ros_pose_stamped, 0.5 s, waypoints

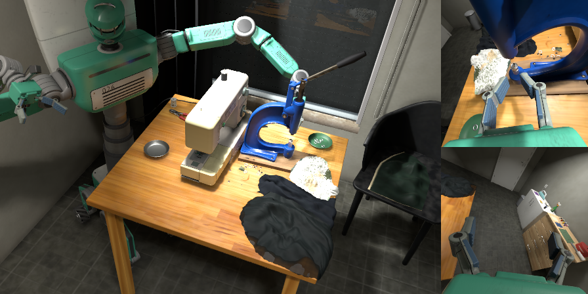R 389 -425 474, 95 6 -32, 17 -94 31, 116. L 653 476 140, 49 -66 -57, -81 -59 0, 23. Base. Camera 1421 -746 1232, -53 54 -66, 69 73 5
right_pose: {position: {x: 0.3891, y: -0.4248, z: 0.4739}, orientation: {x: 0.795, y: 0.162, z: 0.579, w: 0.079}}
right_gripper: {position: 0.1160}
left_pose: {position: {x: 0.6534, y: 0.4757, z: 0.1396}, orientation: {x: 0.790, y: -0.402, z: 0.413, w: 0.208}}
left_gripper: {position: 0.0234}
base: {forward: 0.0000, left: 0.0000, turn_left: 0.000}

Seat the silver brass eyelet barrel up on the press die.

right_pose: {position: {x: 0.3890, y: -0.4238, z: 0.4742}, orientation: {x: 0.796, y: 0.162, z: 0.579, w: 0.079}}
left_pose: {position: {x: 0.6166, y: 0.5257, z: 0.1496}, orientation: {x: 0.790, y: -0.403, z: 0.412, w: 0.210}}
base: {forward: -0.0001, left: 0.0002, turn_left: 0.000}
